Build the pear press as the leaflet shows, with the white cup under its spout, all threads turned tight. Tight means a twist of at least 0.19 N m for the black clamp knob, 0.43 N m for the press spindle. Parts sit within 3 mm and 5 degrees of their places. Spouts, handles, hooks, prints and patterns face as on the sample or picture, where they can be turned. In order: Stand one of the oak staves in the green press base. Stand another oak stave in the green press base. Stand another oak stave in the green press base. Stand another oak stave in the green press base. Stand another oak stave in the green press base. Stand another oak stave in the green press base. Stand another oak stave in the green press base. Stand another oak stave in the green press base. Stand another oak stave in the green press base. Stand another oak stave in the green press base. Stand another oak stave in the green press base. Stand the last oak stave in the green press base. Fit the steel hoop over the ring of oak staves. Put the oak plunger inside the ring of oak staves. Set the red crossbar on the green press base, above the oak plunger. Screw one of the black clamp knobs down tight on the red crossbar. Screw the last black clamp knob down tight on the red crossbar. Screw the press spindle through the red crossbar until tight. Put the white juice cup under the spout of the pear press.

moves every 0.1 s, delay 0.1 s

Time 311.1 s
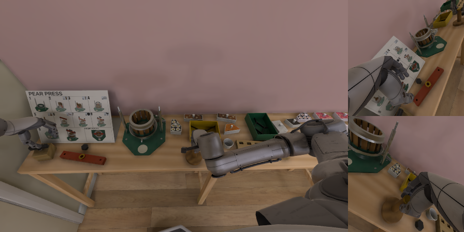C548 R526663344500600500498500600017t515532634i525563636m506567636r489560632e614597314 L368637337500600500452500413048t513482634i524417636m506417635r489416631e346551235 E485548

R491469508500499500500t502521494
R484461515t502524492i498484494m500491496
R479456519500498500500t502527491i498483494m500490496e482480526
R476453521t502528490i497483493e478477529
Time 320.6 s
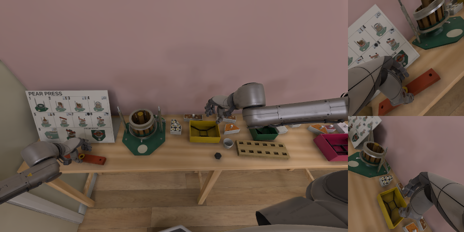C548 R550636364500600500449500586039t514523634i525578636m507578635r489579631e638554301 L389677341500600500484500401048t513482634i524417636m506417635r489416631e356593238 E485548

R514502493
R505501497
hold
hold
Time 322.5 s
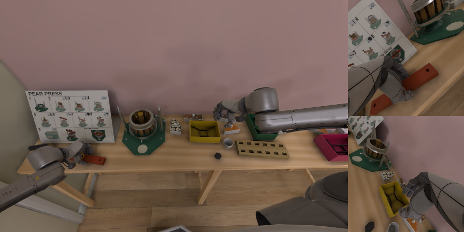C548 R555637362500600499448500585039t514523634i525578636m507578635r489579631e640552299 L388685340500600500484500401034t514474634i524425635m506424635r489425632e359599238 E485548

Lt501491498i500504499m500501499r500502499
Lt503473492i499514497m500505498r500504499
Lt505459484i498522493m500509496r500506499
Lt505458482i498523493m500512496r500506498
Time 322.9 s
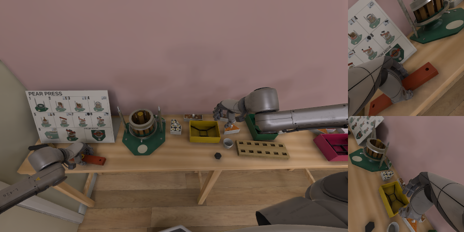C548 R555637362500600499448500585039t514523634i525578636m507578635r489579631e640552299 L388686340500600500484500401031t515473634i525426635m506425635r489426631e359600238 E485548

L501498499t505458482i498524492m500513496r500507498
L501493499t505459482
L501486500t505459482
L503476502500499500500t505458482
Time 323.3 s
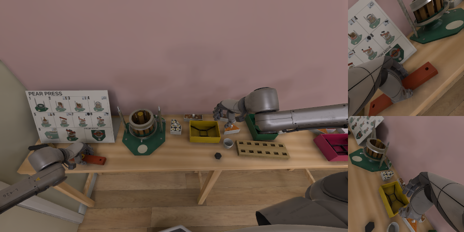C548 R555637362500600499448501585039t514523634i525578636m507578635r489579631e640552299 L389686340500600500485500401029t515472634i525426635m507426635r489426631e359599238 E485548

L508468503t505458481
L518460506500499500500t505458481
L526454509500499500500t505458481m499513495
L531451511500498500500t505458481
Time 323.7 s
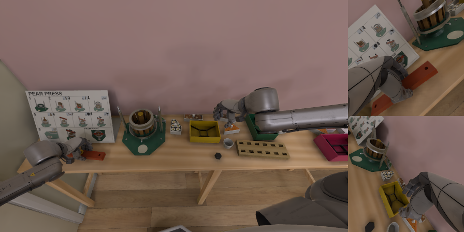C548 R555637361500600499448501585039t514523634i525578636m507578635r489579631e640552299 L392674342501600500486500401029t515471634i525426635m507426635r489426631e357594239 E485548

L532451512500498501500t505459481e500486522
L532451513500497501500t505459481e501486525
L532452513500497500500t505459482
L532452512500497500500t504459482
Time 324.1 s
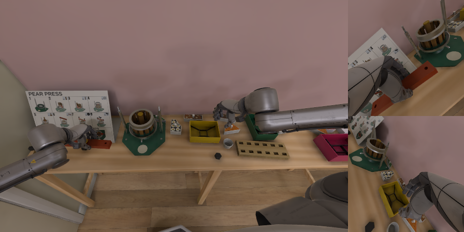C548 R555637361500600499448501585039t514523634i525578636m507578635r489579631e640552299 L406653347500600500490500401029t515471634i525426635m506426635r489426631e357589248 E485548

L532452512500498500500t504459482
L535455514500497500500t504459482
L538459518500497500500t504459482
L541465522500497500500t504459482e522494546
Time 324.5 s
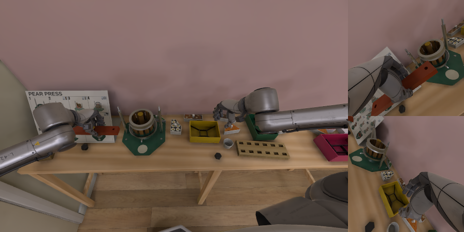C548 R555637361500600499448501585039t514523634i525578636m507578635r489579631e640552299 L418637352500600500493500400029t515471634i525426635m506426635r489426631e359586258 E485548

L543470525500497500500t504459482e526494548
L545478527t504459482
L546484529500498501500t504459482
L546490531500497501500t504459482
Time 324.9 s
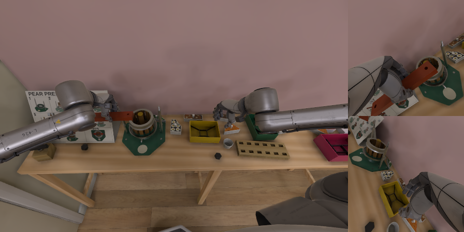C549 R555637361500600499448501585039t514523634i525578636m507578635r489579631e640552298 L437625364501600499498499400029t515471634i525426635m506426635r489426631e373584281 E485548

L545494532501497500500t504459482
L544497531501498500500t504459482e543500537
L540498528501499500500t504459482e541498532
L532500522501499500500t504459482e534499524
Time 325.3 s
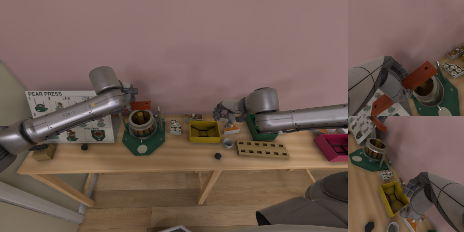C549 R555637361500600499448501585039t514523634i525578636m507578635r489579631e640552298 L454623376500600499501499400029t515471634i525426635m506426635r489426631e386585293 E485548

L521503514t504459482e524501515
L509506506t504459482
L501507501t504459482
L498505498t504459482
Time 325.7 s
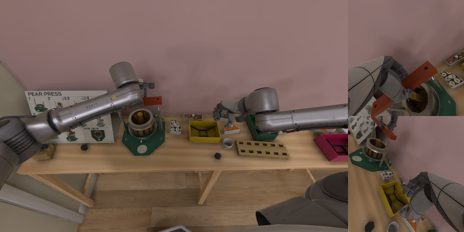C549 R555637361500600499448500585039t514523634i525578636m507578635r489579631e639552298 L464625383500600499502499400029t515471634i525426635m506426635r489426631e395585299 E485548

L498502498t504459482
Lt504459482
Lt504459482
Lt504459482
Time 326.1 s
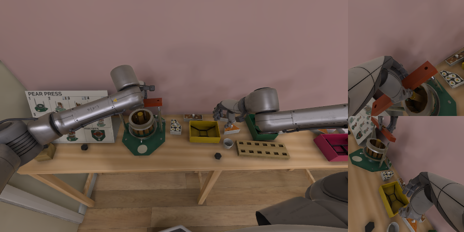C549 R555637361500600499448500585039t514523634i525578636m507578635r489579631e640552298 L464627383501600499502499400029t515471634i525426635m506426635r489426631e396586299 E485548

Lt504459482
Lt503459482
Lt503459482
Lt503459482
L499497498t503459482
Lt503459482
Lt503459482
Lt503459482
Lt503459482
Lt503459482
Lt503459482
Lt503459482
Lt503459482
L499498498t503459482
Lt503459482
Lt503459482
L499499498500500502500t503459482
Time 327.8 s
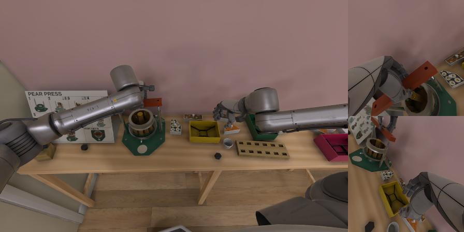C549 R555637361500600499448500585039t514523634i525578636m507578635r489579631e639552298 L463627383501600499502499400029t515471634i525426635m506426635r489426631e396586299 E485548

L500501498500501505500t503459482
L500503498500502506500t503459482
L500504498500501504500t503459482
L499504498500500502500t503459482
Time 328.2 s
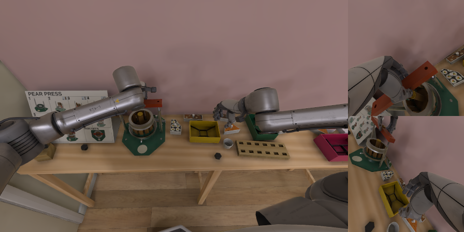C549 R555637361500600499448500585039t514523634i525578636m507578635r489579631e640552298 L463628383496600499500499400029t515471634i525426635m506426635r489426631e397586300 E485548

L499504498t503459482
L499504498t503459482
L499504498t503459482
L499503498t502459482
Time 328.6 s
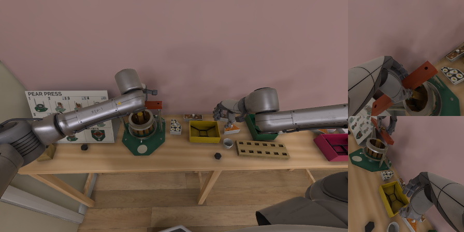C549 R555637361500600499448500585039t514523634i525578636m507578635r489579631e640552298 L463631383494600499501499400029t515471634i525426635m506426635r489426631e398587299 E485548

L500503498t502459482
L500504498t502459482
L500504498t502459482
L499504498t502459482
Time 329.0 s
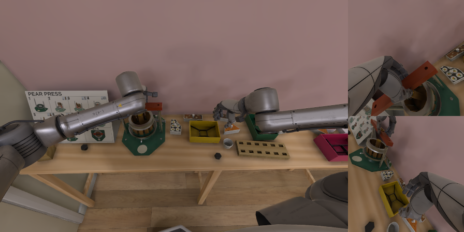C549 R555637361500600499448500585039t514523634i525578636m507578635r489579631e639552298 L463634383494600499501499400029t515471634i525426635m506426635r489426631e398589299 E485548

L499504498t502459482
L499504499t502459482
L499503499t502459482
L499503498t502459482
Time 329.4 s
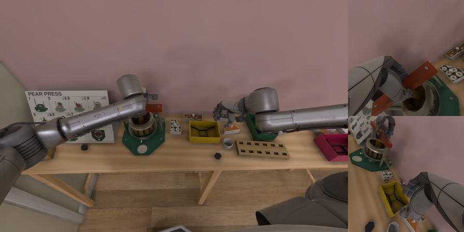C549 R555637361500600499448500585039t514523634i525578636m507578635r489579631e639552298 L463636383494600499500499400029t515471634i525426635m506426635r489426631e398590299 E485548

Lt502459482
Lt502459482
Lt502459482
Lt502459482
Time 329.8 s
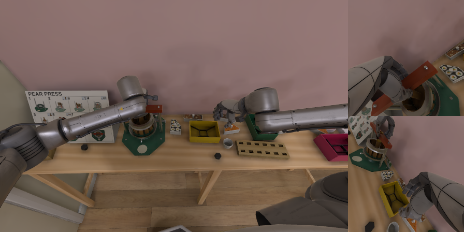C549 R555637361500600499448500585039t514523634i525578636m507578635r489579631e639552298 L463637383494600499501499400029t515471634i525426635m506426635r489426631e398590298 E485548

L499500499t500472491i499516496m500509497r500505499
Lt500493498i500504499m500502499r500501500
L500499499t500501500i500499500m500499500r500499500
hold
Lt500499500i500499500m500499500r500499500
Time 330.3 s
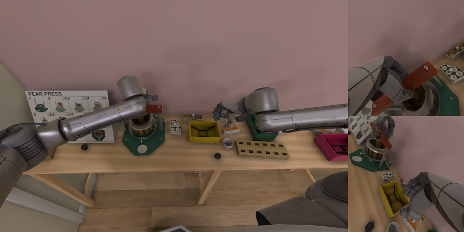C549 R555637361500600499448500585039t514523634i525578636m507578635r489579631e639552298 L463637383494600499501499400032t515474634i525426635m506425635r489425632e398590299 E485548

Lt500499500i500499500m500499500r500498500
L499498498t500502499i500496500m500496500r500496500
L499495498t499508499i500492500m500493500r500493500
L499490499t499509500i500491500m500492500r500493500
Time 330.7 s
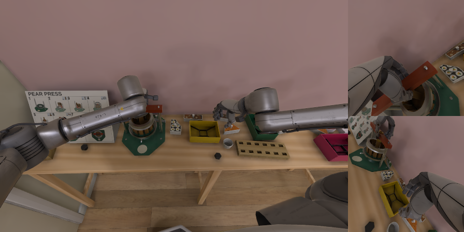C549 R555637361500600499448500585039t514523634i525578636m507578635r489579631e639552298 L463636383494600499501499400041t514477633i525420635m506420635r489421631e398590299 E485548

L499484499t499505500i500495500m500496500
L499481499i500499500e499488505
L499484498i500502500e499489504
L499489498
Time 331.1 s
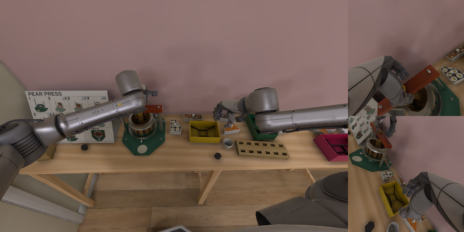C549 R555637361500600499448500585039t514523634i525578636m507578635r489579631e639552298 L463631383494600499501499400050t513482634i525416635m507416635r489416631e398588299 E485548

L499494498
hold
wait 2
Lt500500501i500499501
Lt499504502i499494502m499508497r500503499
